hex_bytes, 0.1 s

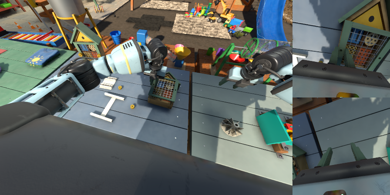R 437 392 347, 12 94 33, 95 -1 -32, 59. L 45 438 396, 0 100 1, 95 0 -33, 19. Base. Head 15 56. Camera 530, 0 83 56, 100 0 0

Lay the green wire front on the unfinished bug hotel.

8008008008008008007677FB7F380D800800800FFF800800800800800
